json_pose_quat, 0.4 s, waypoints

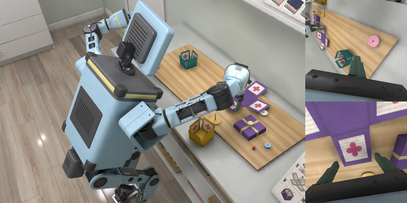R 596 -219 51, -23 -1 -97, 5 -100 -1, 103. L 516 364 169, 12 -63 -77, -12 76 -64, 0. Base. Camera -309 -1058 1267, 33 63 -70, 84 -54 -8
{"right": {"position": [0.596, -0.219, 0.051], "rotation": [0.000, 0.993, 0.026, -0.115], "gripper": 0.103}, "left": {"position": [0.516, 0.364, 0.169], "rotation": [0.038, -0.079, 0.937, -0.338], "gripper": 0.000}, "base": [0.000, 0.000, 0.000]}

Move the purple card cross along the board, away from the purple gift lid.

{"right": {"position": [0.597, -0.219, 0.030], "rotation": [0.000, 0.993, 0.026, -0.114]}, "left": {"position": [0.515, 0.364, 0.169]}}
